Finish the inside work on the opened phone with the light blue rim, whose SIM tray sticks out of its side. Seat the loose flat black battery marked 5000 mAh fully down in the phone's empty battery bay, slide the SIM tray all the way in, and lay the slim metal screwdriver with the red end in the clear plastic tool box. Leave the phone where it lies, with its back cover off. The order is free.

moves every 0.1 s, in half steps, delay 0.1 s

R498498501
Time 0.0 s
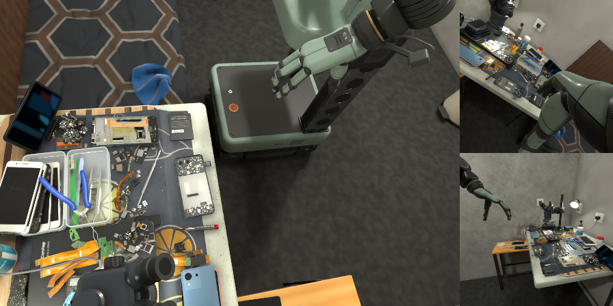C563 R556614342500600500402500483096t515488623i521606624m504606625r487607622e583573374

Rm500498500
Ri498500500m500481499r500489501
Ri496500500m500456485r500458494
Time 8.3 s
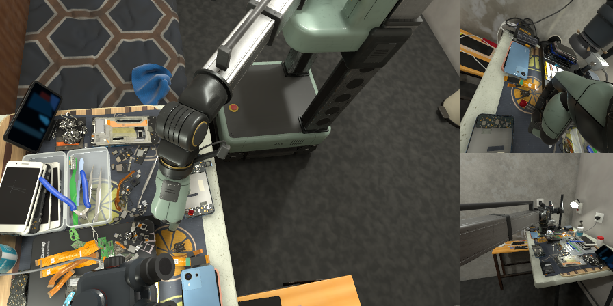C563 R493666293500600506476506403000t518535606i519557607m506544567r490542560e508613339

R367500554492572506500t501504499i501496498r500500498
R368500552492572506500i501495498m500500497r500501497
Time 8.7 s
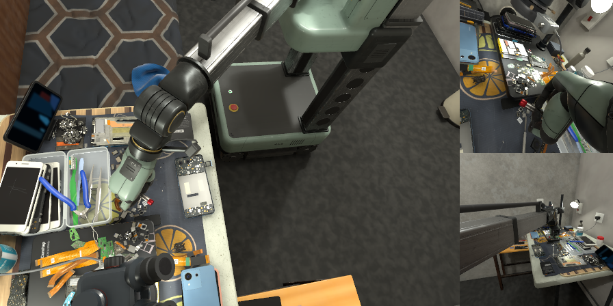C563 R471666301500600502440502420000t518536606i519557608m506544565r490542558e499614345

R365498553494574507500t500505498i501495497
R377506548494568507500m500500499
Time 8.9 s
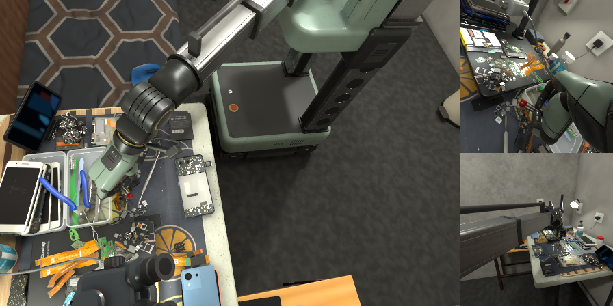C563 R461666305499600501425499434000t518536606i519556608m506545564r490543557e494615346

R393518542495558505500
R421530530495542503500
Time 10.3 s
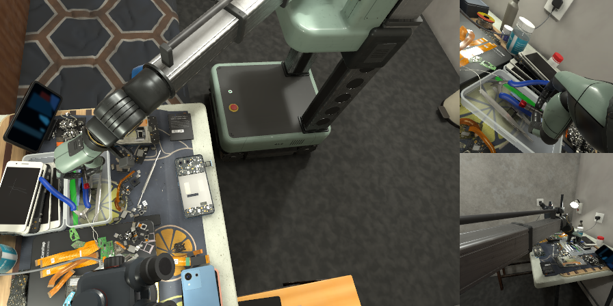C563 R440673313495600498405495468000t518535607i519556608m506544567r490542559e483622346

R500512500
R500512502
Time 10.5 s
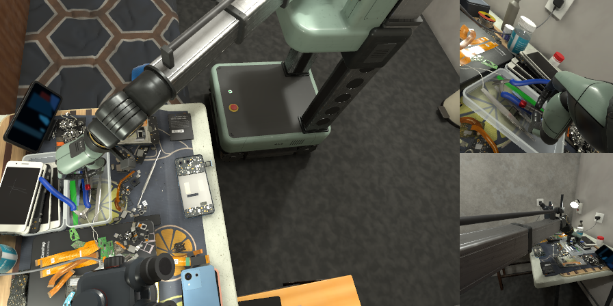C563 R441674312495600498405495468000t518535607i519556608m506544567r490542559e483623345

R500512502
R500510502
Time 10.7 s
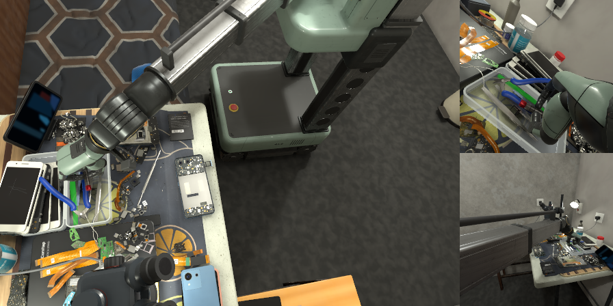C563 R441675312495600498405495468000t518535607i519556608m506544567r490542559e483624345

R500510502
R500510502
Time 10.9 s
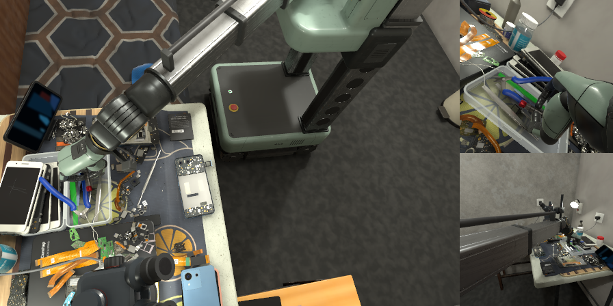C563 R441676312495600498405495468000t518535607i519556608m506544567r490542559e483625345

R500512502
R500512502
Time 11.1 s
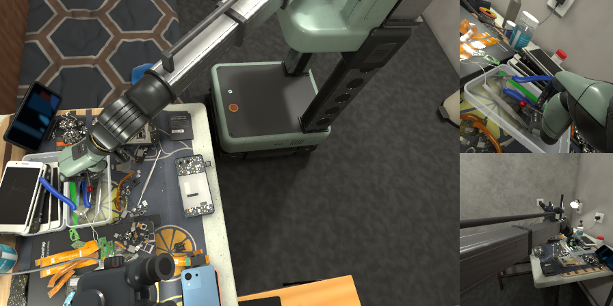C563 R441678312495600498405495468000t518535607i519556608m506544567r490542559e483626345

R500512502
R500510502
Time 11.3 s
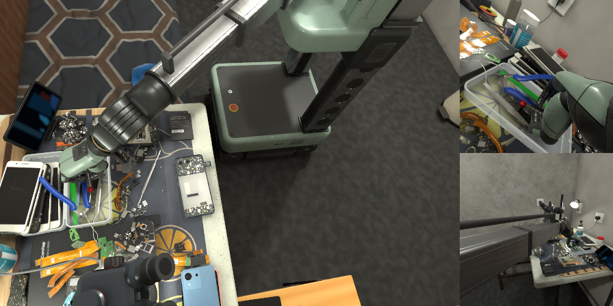C563 R441679312495600498405495468000t518535607i519556607m506544567r490542559e483627345

R500498502t500503499r500499501
Rt500504498
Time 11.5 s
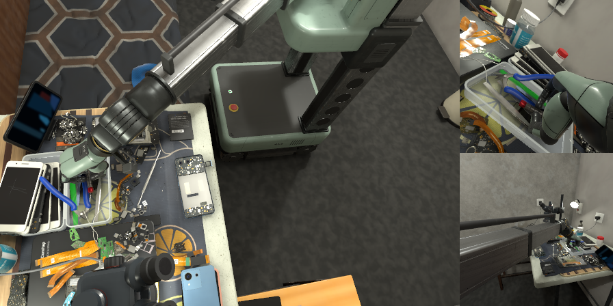C563 R441679312495600498405495468000t518535607i519556607m506544567r490542559e483628345

Rr500500499
Rm500500499
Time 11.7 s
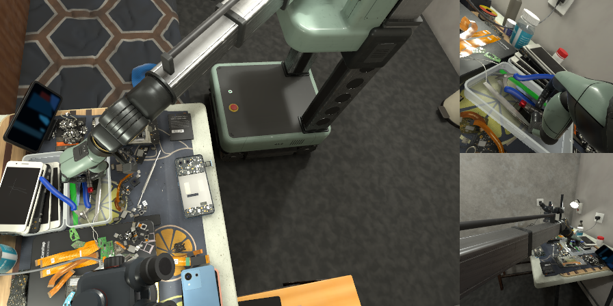C563 R441679312495600498405495468000t518535607i519556607m506544567r490541560e483627345

hold
hold
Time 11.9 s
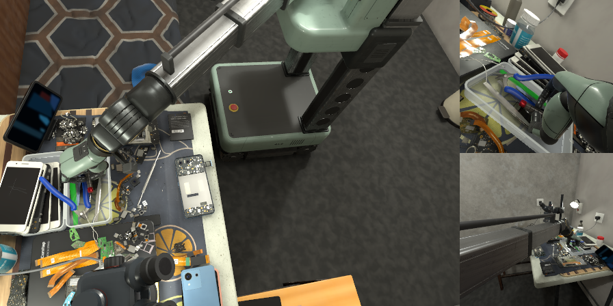C563 R441679312495600498405495468000t518536606i519556607m506544567r490542559e483627345

hold
R498498501t500501499i500498499
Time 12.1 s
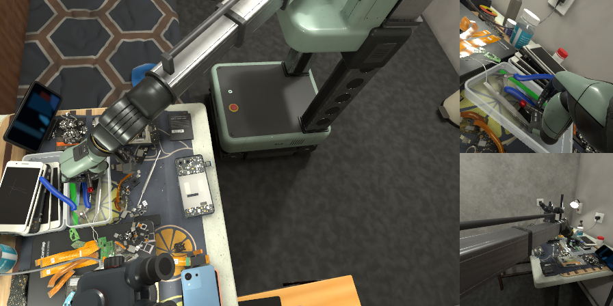C563 R441679312495600498405495468000t518536606i519556607m506544566r490542558e483627345

R496498501t500499500i500501500
hold
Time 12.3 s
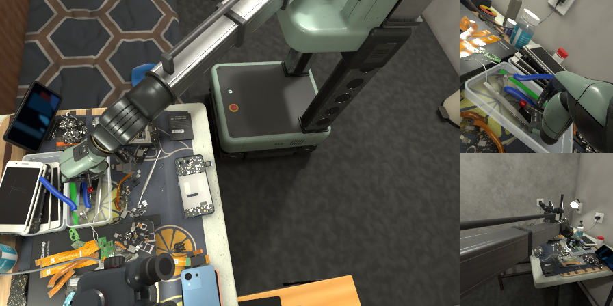C563 R441679312495600498405495468000t518535606i519556607m506544566r490542558e483627345

R496496501t500499500
R498486501t500499500i500502500
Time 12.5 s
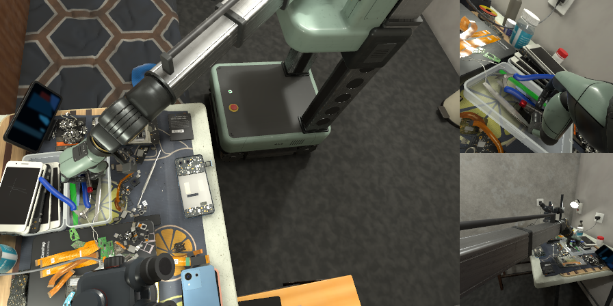C563 R441679312495600498405495468001t518534607i519557607m506544566r490542558e483627345

R498472501t500498500
R500458502t500499500i499503500m500500502r500499503
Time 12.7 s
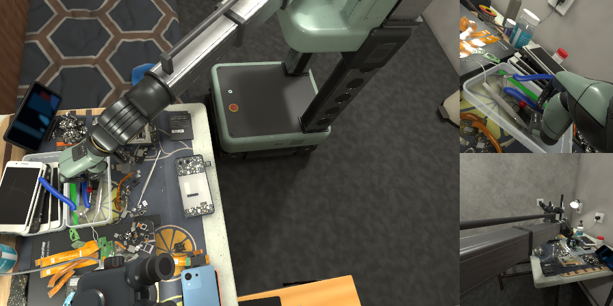C563 R440679312495600498405495468002t518534606i519558607m506544566r490542558e483627345

R501450502m500500505r500499505
R517448514500502500500t500496501i499505501m500500506r500499506
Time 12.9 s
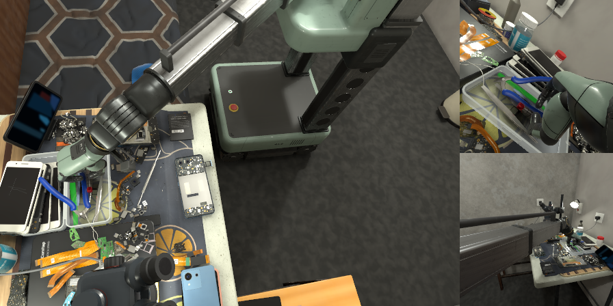C563 R440676312495600498405495468004t518533606i518559607m506544566r490541559e483624345

R538452530500504500500t500493501i499508500m500499505
R565464553500506500500t499492498i499510500m500499503r500500503
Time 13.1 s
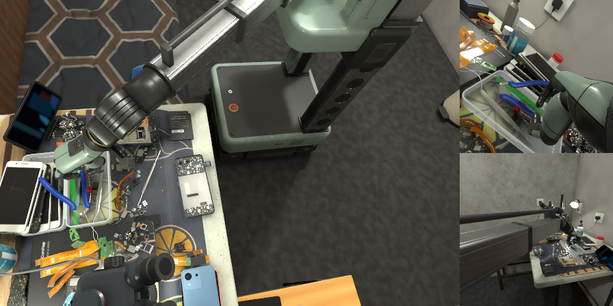C563 R440673312495600498405495468004t518533606i518561607m506544569r490541562e483621346

R586480571500508498500t499490500i499511500m500500502
R597492582500508498500t498490501i498511500
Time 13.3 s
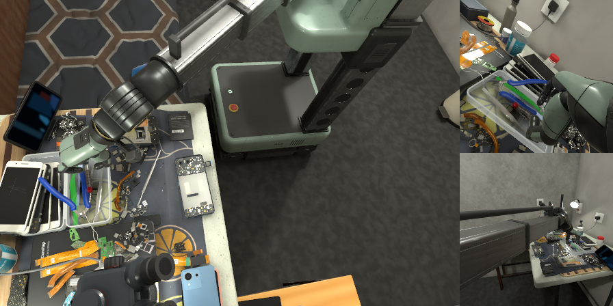C563 R445668316495600498405495470013t517527607i517567607m506543573r490540565e488618349

R605498585500508498500t498488506i498511505
R607498586500508498500t498491506i499508506
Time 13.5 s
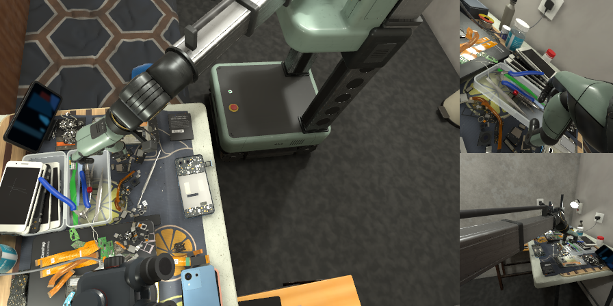C563 R453667322496600499404495472023t516521607i516574608m506544574r490541566e495617354

R607498586500508498500i499505505
R607498586500508498500t499497502
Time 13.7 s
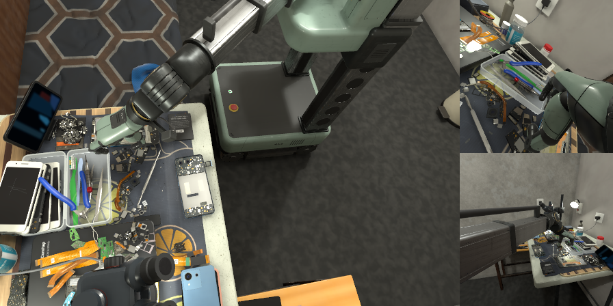C563 R462667329496600499404496474033t515514611i515581612m506544574r490541566e504617361

R607500586500508498500
R605500585500510498500t500499501i500500501
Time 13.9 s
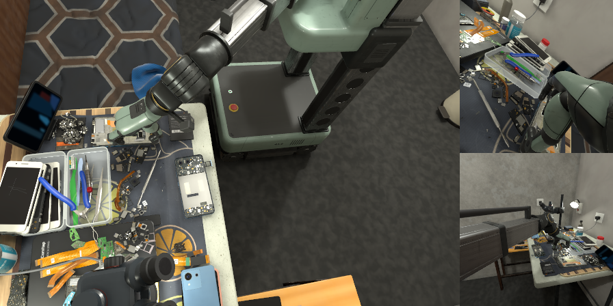C563 R471667336496600499403496476037t514512613i515583614m506544574r490541566e512617367

R601502583500510498500
R589510573500508498500
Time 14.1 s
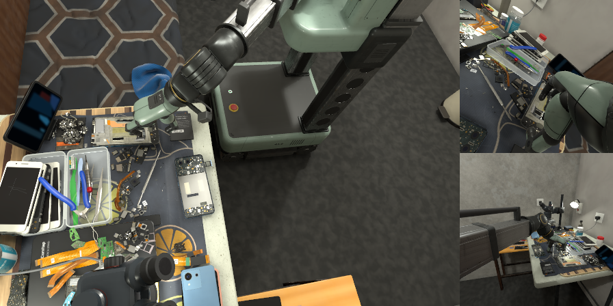C563 R477667341496600499403496478037t514511613i515583614m506544574r490541566e521617374

R572522561
R546532540
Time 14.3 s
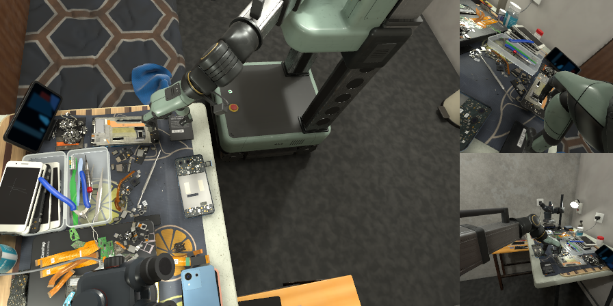C563 R487668349496600499402496481038t515511614i515583615m506544574r490541566e528617380

R524536520500502498500
R508528508
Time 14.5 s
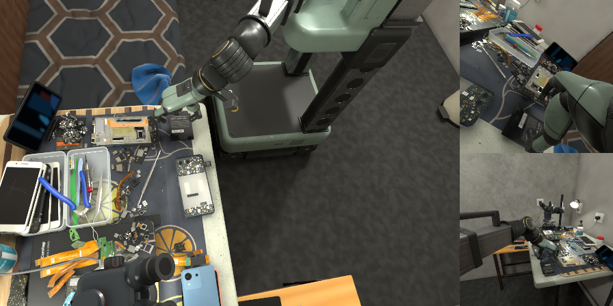C563 R492670353497600499402496482038t515511614i515583615m506544574r490541566e533619384

R501516502
hold
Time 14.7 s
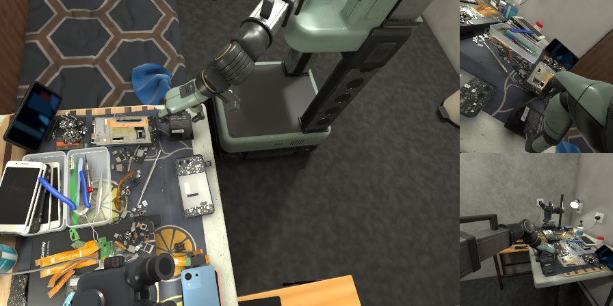C563 R493673354497600499402497482038t515511614i515583615m506544574r490541566e534621384

hold
hold
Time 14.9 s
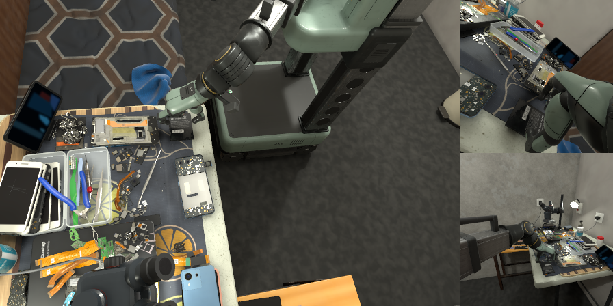C563 R493674354497600499402497483038t515511614i515583615m506544574r490541566e533622384

R498516501
R498530501
R498538501502500499500
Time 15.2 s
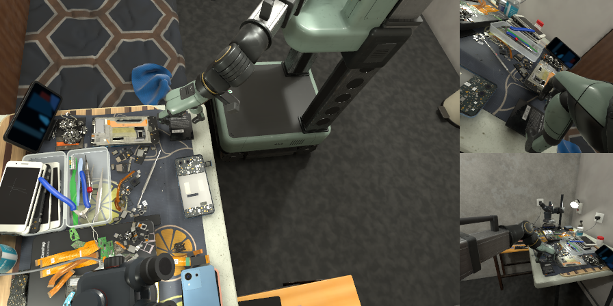C563 R493675354497600499402497483038t515511614i515583615m506544574r490541566e533622384

R500536502
R500528502
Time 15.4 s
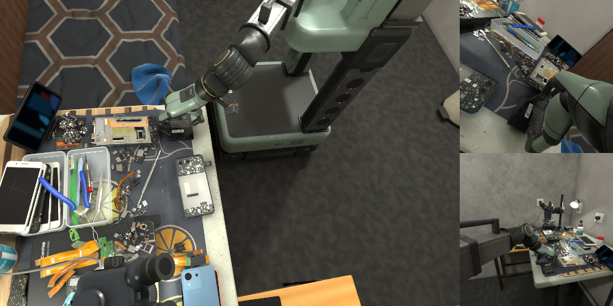C563 R493678354497600499402497483038t515511614i515583615m506544574r490541566e533625384

R500522502500500500500
hold
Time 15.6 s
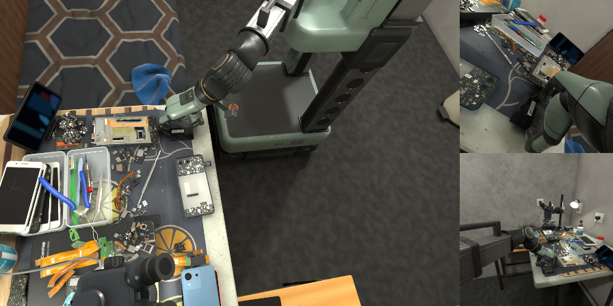C563 R493681354498600500402498483038t515511614i515583615m506544574r490541566e533627384

hold
hold
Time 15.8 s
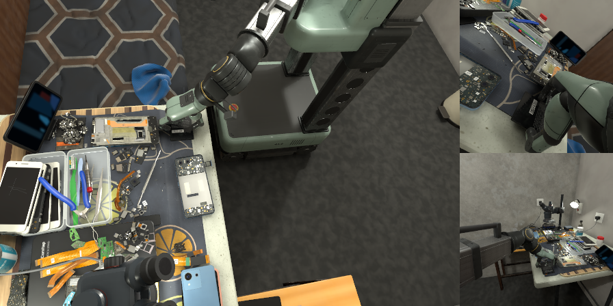C563 R493682354498600500402498483038t515511614i515583614m506544574r490541566e533628384

R500504502t500502497
R500506502t501504499i501496499
R500508502t501505500i501494500m500500498r500500498
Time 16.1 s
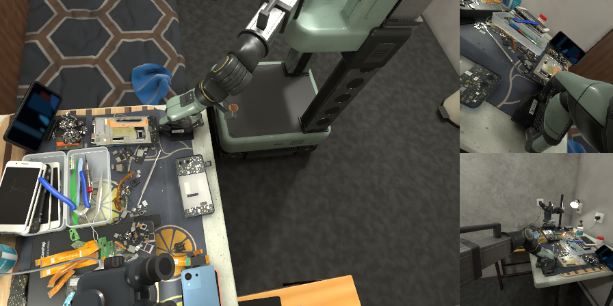C563 R493682354497600500402497483037t515511613i515583614m506544574r490541566e533628384

Rt501505500i501494499m500500497r500500497
Rm500500497
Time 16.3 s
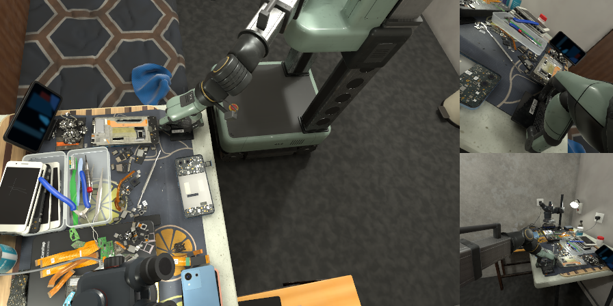C563 R493682354497600500402497482036t515512612i515582614m506544573r490541566e533628384

Rt500506500i500493499m500500497r500500497
Rt500507500i500492499m500500497r500500497
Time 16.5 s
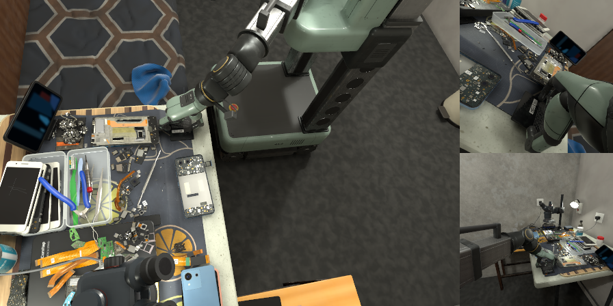C563 R493682354497600500402497483036t515512612i515582613m506544571r490541563e533628384

R498502500
R498496501t501508499i502491498m500500497r500501497
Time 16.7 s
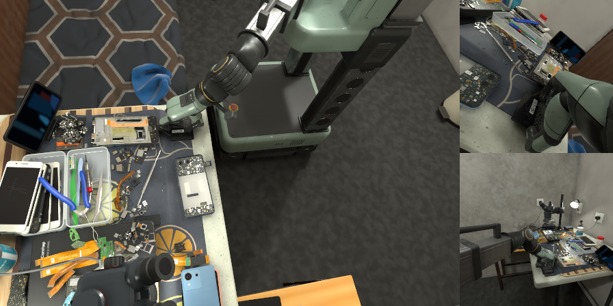C563 R493682354497600500402497482036t515512612i515582613m506544569r490541562e533628384

R498490501
R498482501t501510499i502490498m500500497r500501497
